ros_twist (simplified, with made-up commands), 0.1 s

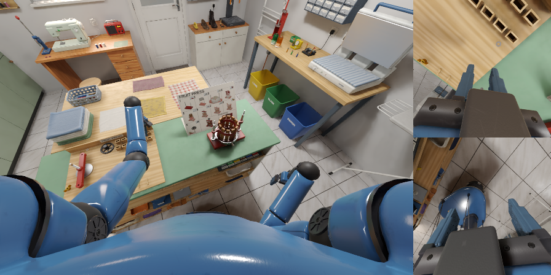R 300 -400 950, 0 0 -100, -34 -94 0, 94. L 577 399 1008, -20 11 -97, 75 -62 -22, 31. Base. Camera 101 1 1704, 56 1 -83, 1 -100 0

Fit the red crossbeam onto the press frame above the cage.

right_twist: {linear: {x: 0.000, y: 0.000, z: 0.000}, angular: {x: 0.00, y: 0.00, z: 0.00}}
right_gripper: {position: 0.094}
left_twist: {linear: {x: -0.094, y: 0.264, z: -0.020}, angular: {x: 0.15, y: -0.13, z: 0.56}}
left_gripper: {position: 0.031}
cmd_vel: {linear: {x: 0.000, y: 0.000}, angular: {z: 0.00}}
